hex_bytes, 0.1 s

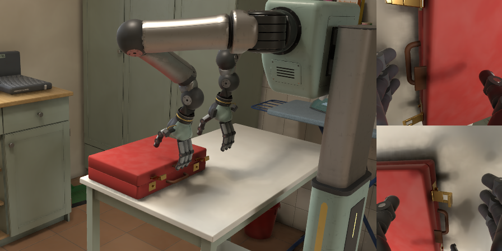R 124 513 1586, -16 98 13, 77 21 -60, 110, tips 0 -65 145, 23 62 147, 0 63 147, -23 63 147. L -35 536 1455, -29 93 21, -74 -36 57, 110, tips 0 65 145, 23 -63 146, 0 -63 147, -23 -63 146. Base. Camera 662, 2 28 96, 100 -6 0

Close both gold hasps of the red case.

7D67AC80E8008008002168008008008008008008008008008008008008578267FD82180A8051F3800800800800800800800800800800800800800800800
